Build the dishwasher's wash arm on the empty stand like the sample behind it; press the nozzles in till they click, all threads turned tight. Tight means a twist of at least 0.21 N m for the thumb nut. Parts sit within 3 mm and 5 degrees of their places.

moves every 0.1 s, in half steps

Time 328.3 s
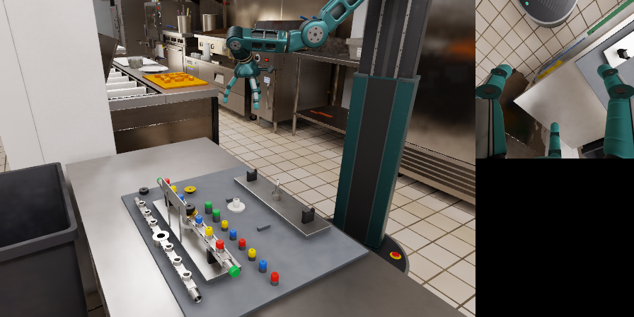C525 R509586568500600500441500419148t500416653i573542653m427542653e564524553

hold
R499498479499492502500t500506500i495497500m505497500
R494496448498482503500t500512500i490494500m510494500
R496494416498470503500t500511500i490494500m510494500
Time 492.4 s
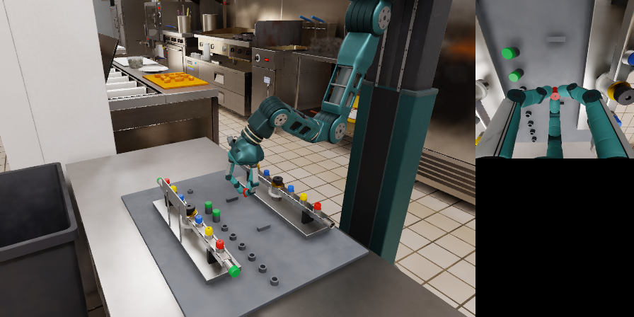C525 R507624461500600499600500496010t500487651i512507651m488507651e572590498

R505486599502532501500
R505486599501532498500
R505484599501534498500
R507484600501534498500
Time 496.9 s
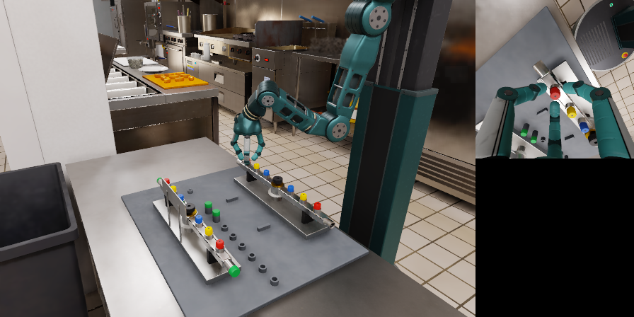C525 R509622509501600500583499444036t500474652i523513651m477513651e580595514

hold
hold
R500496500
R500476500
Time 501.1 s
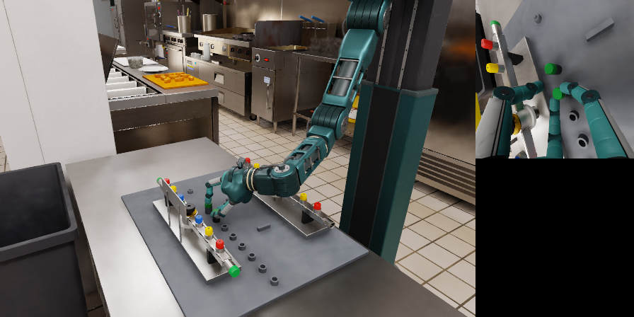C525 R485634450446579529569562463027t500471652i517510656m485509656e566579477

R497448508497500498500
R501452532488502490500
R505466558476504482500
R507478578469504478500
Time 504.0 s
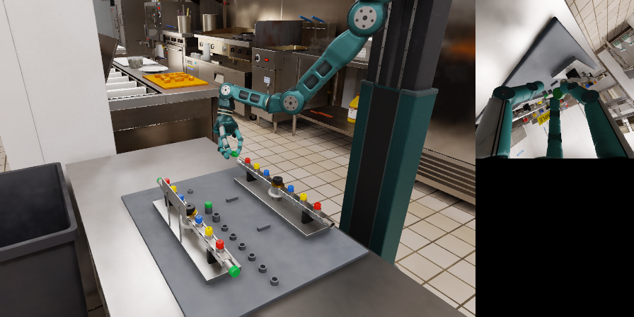C525 R494626533522560423555428459027t500471652i517510656m485509656e551579541

R508530481505502503500
R510516480
R511506483
R511500483
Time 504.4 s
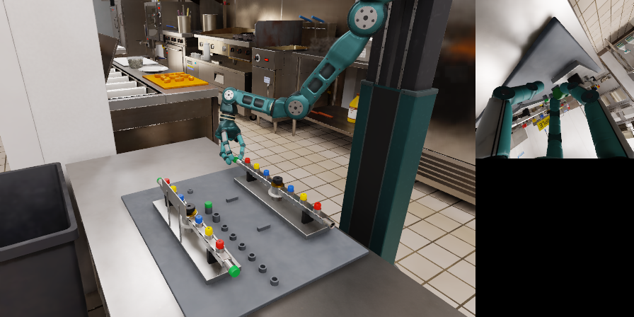C525 R496630529520562424556429457027t500471652i517510656m485509656e555583538

R510500480
R510500480
R510500480
R509500482
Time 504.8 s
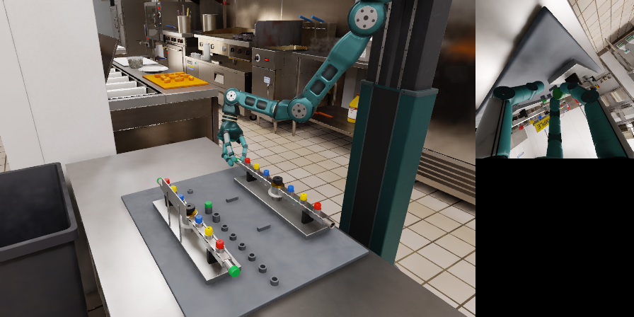C525 R498630526520562424556429457027t500471652i517510656m485509656e557585536

R507500485
hold
hold
R506502487
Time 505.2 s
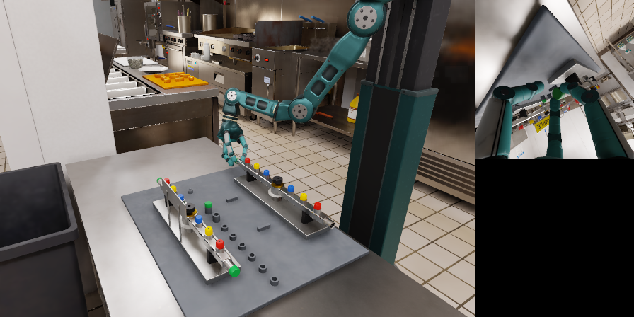C525 R499630526520562424556430457027t500471652i516510656m485509656e558585535

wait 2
Ri491495497m508495497
R504498491i499500500m501500500
R487482509498502499500t500499500i501500500m499500500
R468466524494508498500t500498500i501501499m498501500
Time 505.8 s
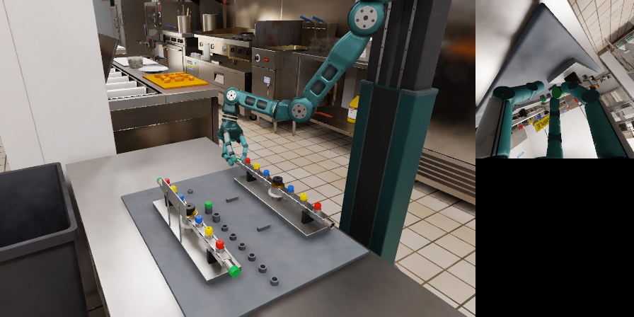C525 R498629526520562424556429457029t500471652i519511657m485509656e557584536

R441456492483532494500t500497500i500500499
R425458447471556486500t500496500i501501499m496502499
R422460426464568479500t500492500i508504497m491505497
R422460426460570477500t500494500i508505497m490506497
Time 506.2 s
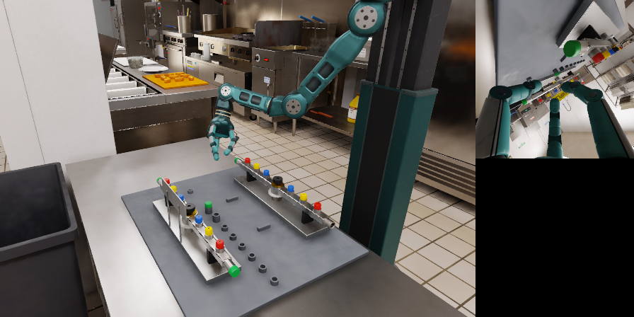C525 R485620520500548412537419455034t500467652i520511656m482510655e552582536

R426462433458568473500t500498501i506503498m493504498
R427462443459566468500t500502500i502501499
R431466455458564466500t500504500
R436472463456562465500t500504500
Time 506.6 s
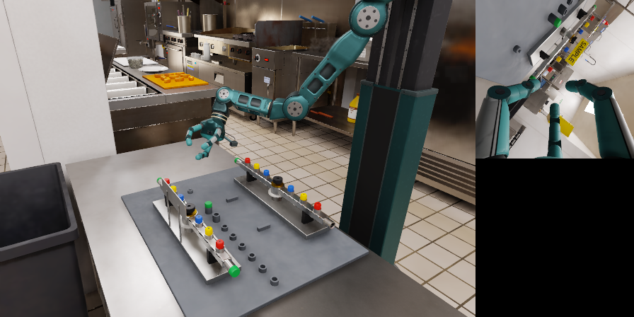C525 R465610505457522412493403478047t500464652i526515653m474515653e552582532

R444480469455560459500t500504500m501500499
R451486473454556456500t500504500
R459494476456554455500t500504500
R465502480456552450500
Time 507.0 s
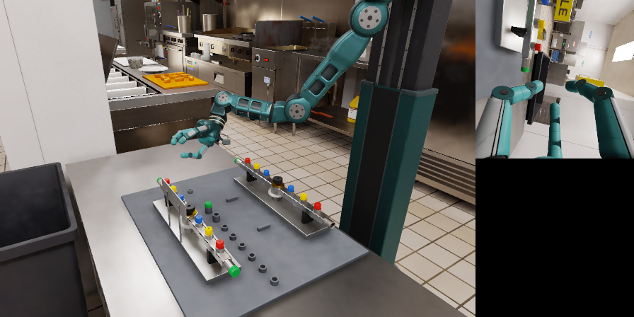C525 R453607499428515432462410521043t500470652i525515653m475515652e552583528

R474510481455550447500
R481516481457548446500
R491522477457544446500
R500526474456540443500
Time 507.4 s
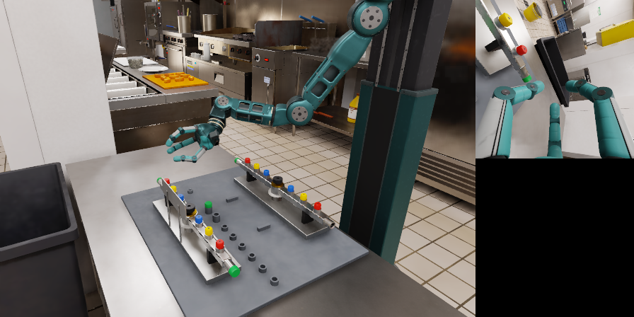C525 R449610495416528454447444563042t500471652i525515653m475515652e553584524

R510530470458538440500
R517532466459536438500
R527534458459534435500
R535534453457532434500
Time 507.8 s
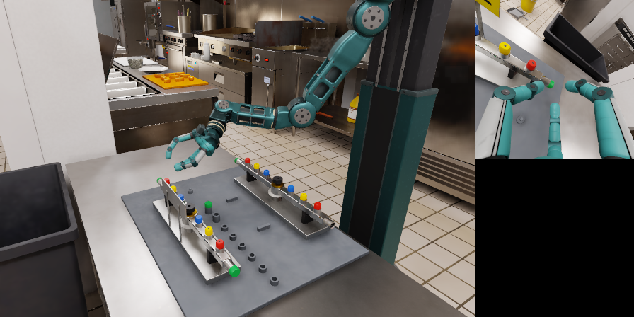C525 R452618487424554463453493588042t500471652i525515653m475515652e554585520

R543530449460528433500
R550524444461526432500
R558518440462524430500
R563514436461520427500
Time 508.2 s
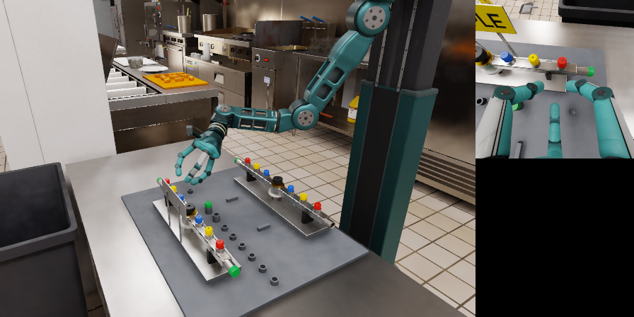C525 R464624475450575457481539590042t500471652i525515653m475515652e555586517

R566506435461518427500
R564502439467516433500
R547520454477510452500
R526542474487504472500
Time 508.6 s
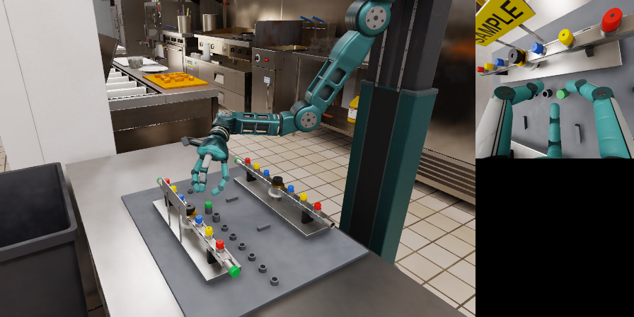C525 R478627461482580442515560578042t500471652i525515653m475515652e556586515

R511544490495502490500
R503536499
R499520502
R499508502500500500500
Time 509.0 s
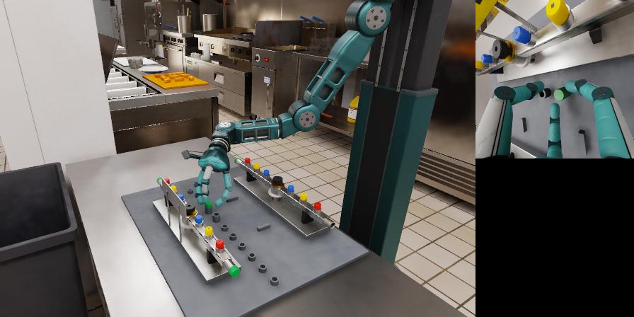C525 R479635460486579440519561577042t500471652i525515653m475515652e555585514

hold
hold
hold
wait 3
Ri489494502m511494502
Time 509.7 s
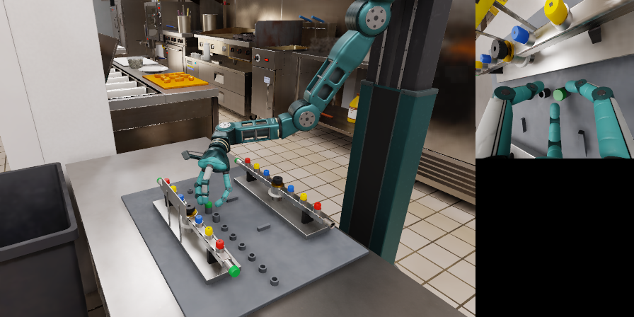C525 R479635460486579440519561577042t500471652i525515653m475515652e554585514

Ri488493501
Ri487492499m512493500
Ri487492496m513492497
Ri483490494m516491495
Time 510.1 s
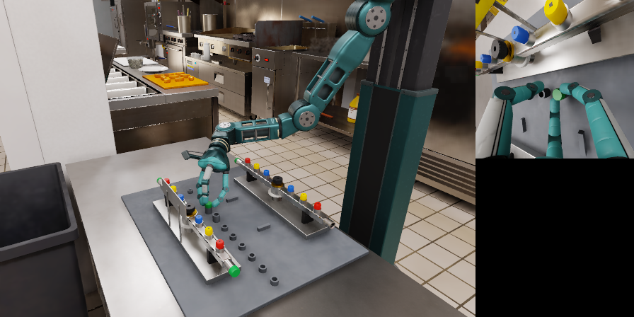C525 R479635460486579440519561577028t500471652i516509655m483510655e555585514

Ri483490493m517490494
Rm517490493
hold
hold
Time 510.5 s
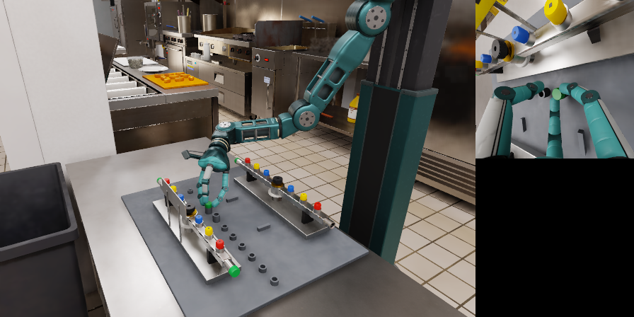C525 R479635461486579440519561577027t500471652i516509656m484509656e555585515

R500472496
R507446493503500502500
R535446480516498508500
R564458463528494511500
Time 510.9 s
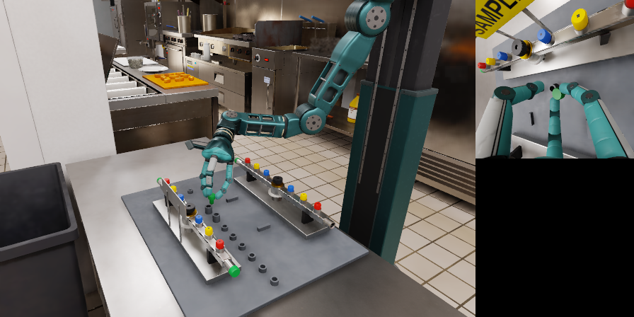C525 R484625458483583447516555582027t500471652i516509656m484509656e560588513

R585470450537494517500
R592480445542494520500
R595484445543494518500
R594484447543494518500
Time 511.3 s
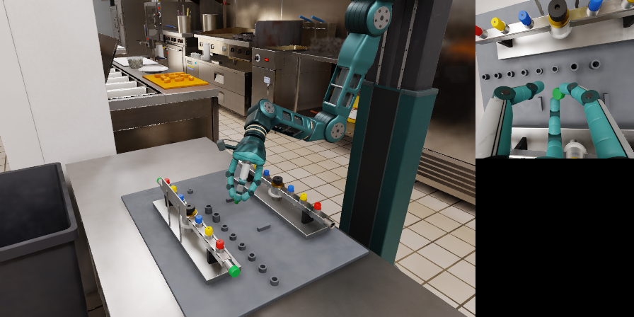C525 R504621446473593474506528596027t500471652i516509656m484509656e575593508

R594486447545494519500
R594488447544494521500
R595488445542492520500
R595488445543492518500
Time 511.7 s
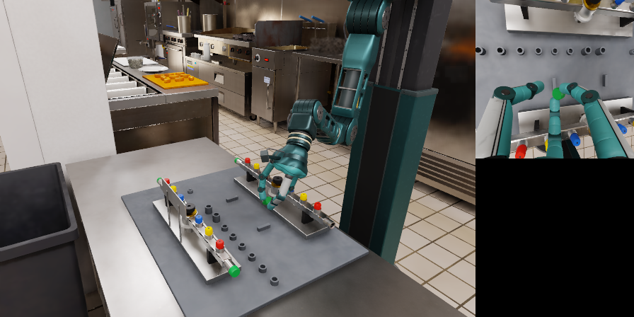C525 R525618435459591503498496600027t500471652i516509656m484509656e583593501

R595488445543494518500
R595488445543494518500
R595488445545494519500
R595490445545494519500
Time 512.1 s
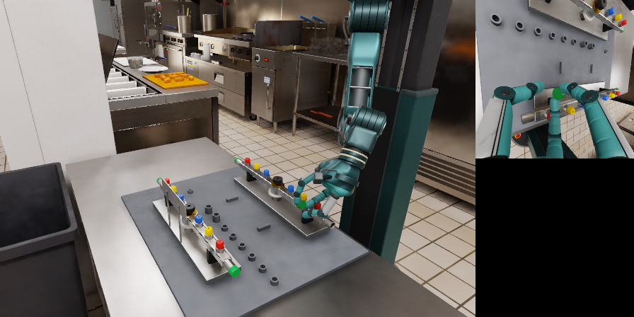C525 R545615424445578530497462593027t500471652i516509656m484509656e588589485

R597490446543494518500
R596492448543494518500
R583508453537494517500
R568530461530494512500
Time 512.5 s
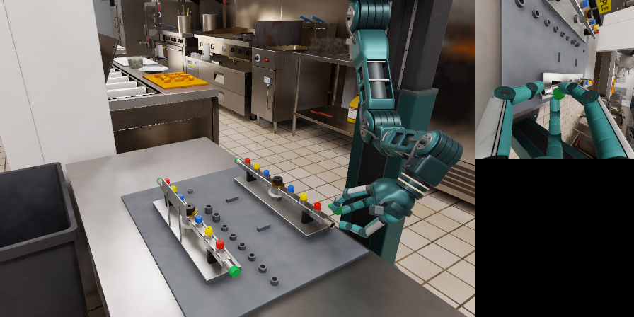C525 R565615414434557549501436577027t500471652i516509656m484509656e598579467

R542538479519496508500
R516536494
R502526501501500498500
hold
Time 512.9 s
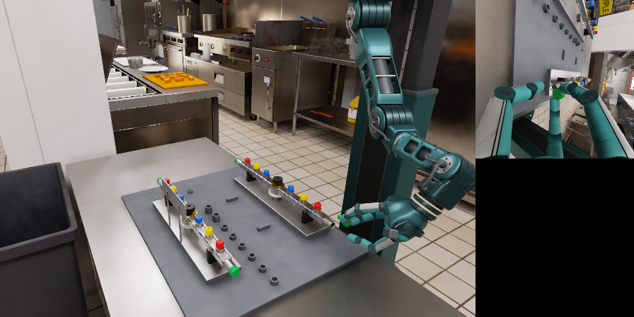C525 R568621412432553551502431573027t500471652i516509656m484509656e602574461

R497502501
hold
hold
hold
hold
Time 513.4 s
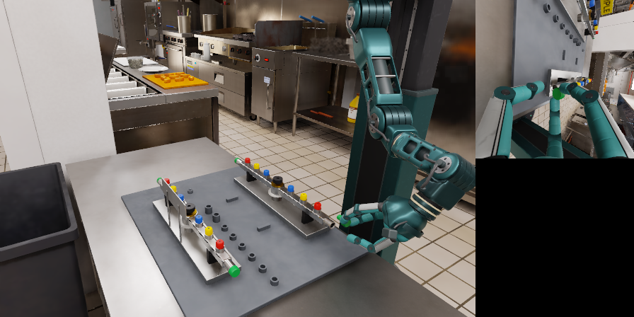C525 R568622412433553551502432573027t500471652i516509656m484509656e602574461

R502520501495500497500
R502540504492500495500
R495540511492500495500
R492530516493500496500
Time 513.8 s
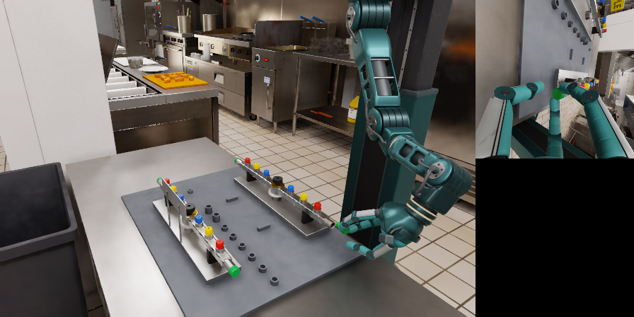C525 R568628413434557549500435576027t500471652i516509656m484509656e601577464

R490518520
R489506517
R489500517
R491500518
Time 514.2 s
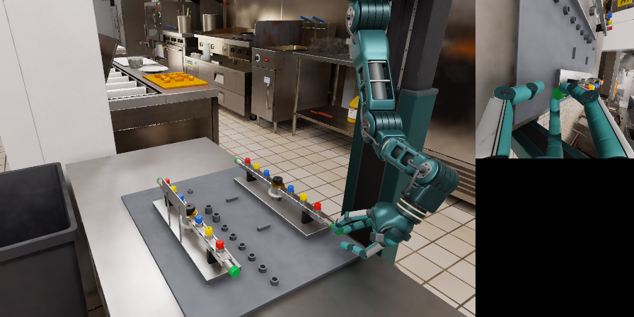C525 R566630417435559548499436577027t500471652i516509656m484509656e600580469

R491500518
R488500518
R489500517
R492500512
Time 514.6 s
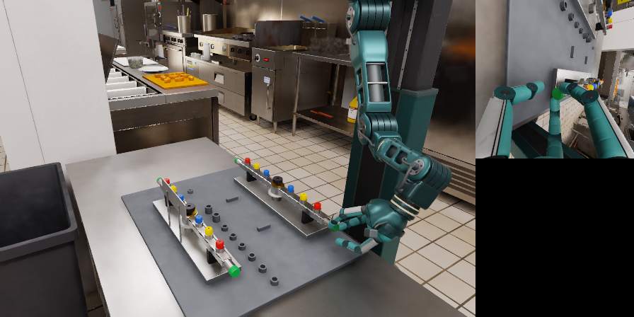C525 R564630420435559548499436577027t500471652i516509656m484509656e599583472

R496500507
hold
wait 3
Ri492495497m509495497
Ri499500500m501500500
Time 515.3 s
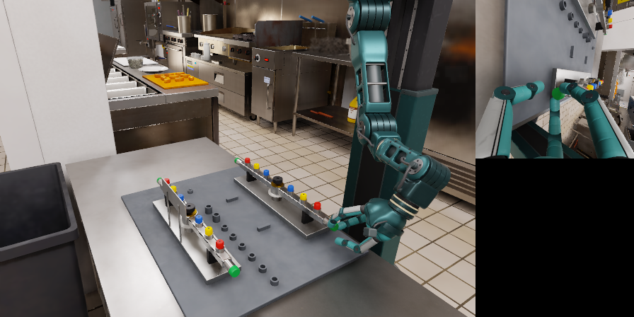C525 R564630420435559548499436577028t500471652i516509656m484510657e599583473

Rt500499500i501500500m499500500
Rt500498500i501501499m499501499
Rt500497500i502501499m499501499
Rt500496500i502501499m498501499
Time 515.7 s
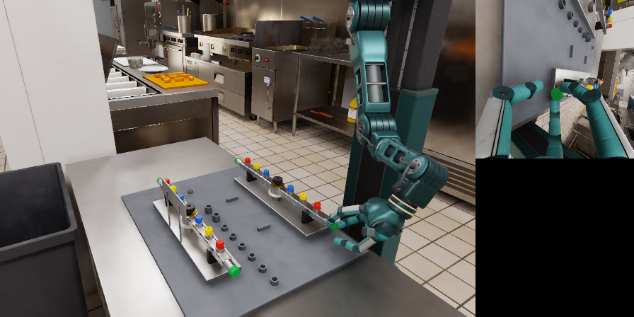C525 R563630421435559548499436577032t500468652i518510656m482511656e598583473

Rt500492500i509505498m492505498
Ri511506498m489506497
Rt500497500i508504498m492504497
Rt500501500i503502499m497502499
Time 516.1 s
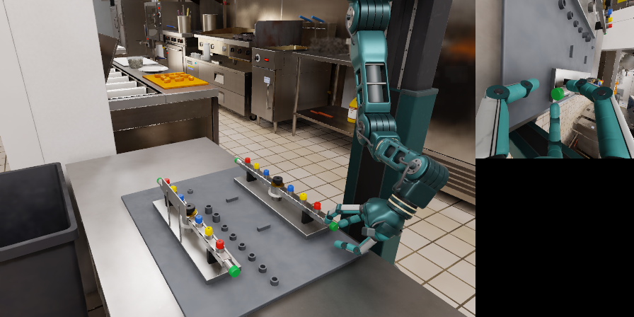C525 R563630421435559548499436577050t500462652i527516653m473516653e598583473

R504494493t500503500i500500499m500500499
R512484477t500504500
R518468469t500505500
R520448470t500505500
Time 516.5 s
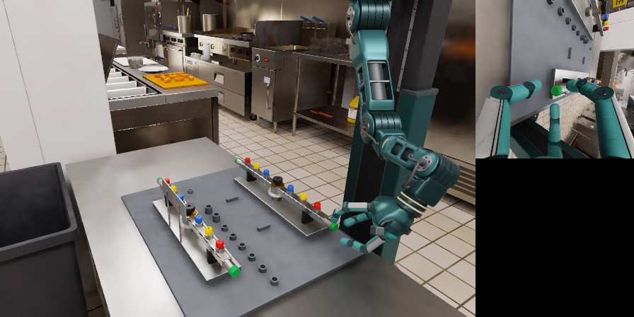C525 R566625416435559548499436577046t500467652i527515652m473515652e600580469

R513436480
R505434492
R501444498
R500462500
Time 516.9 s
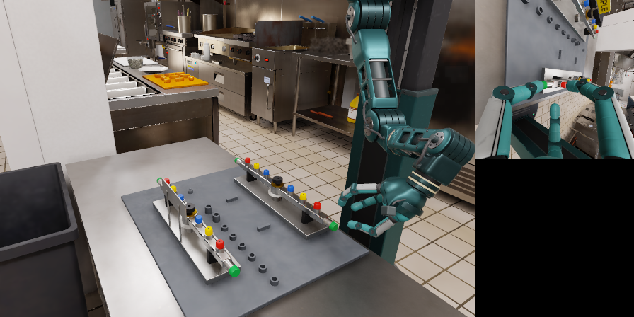C525 R568612414435559548499436577044t500470652i527515652m473515652e600578465

R500480500
hold
hold
R499500502
hold
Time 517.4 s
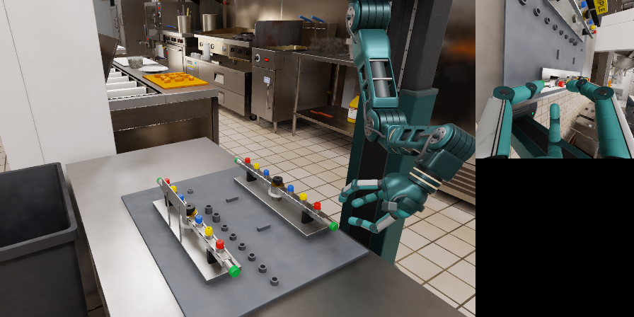C525 R568611414435559548499436577044t500470652i527515652m473515652e601578465

hold
hold
hold
hold
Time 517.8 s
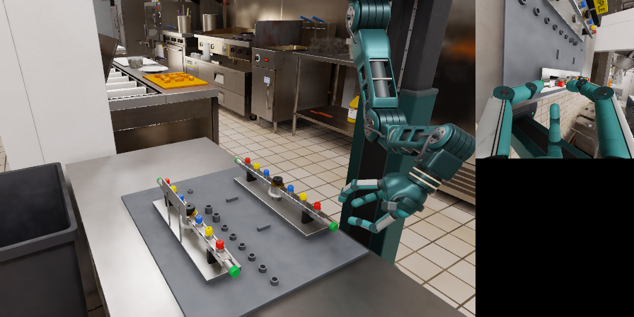C525 R568611414435559548499436577044t500470652i527515652m473515652e600578465

hold
hold
hold
hold
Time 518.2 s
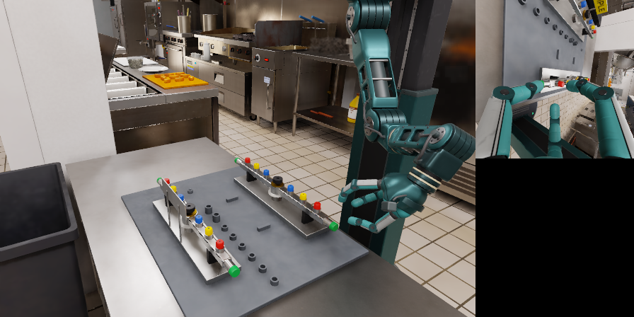C525 R568611414435559548499436577044t500470652i527515652m473515652e600578465

done
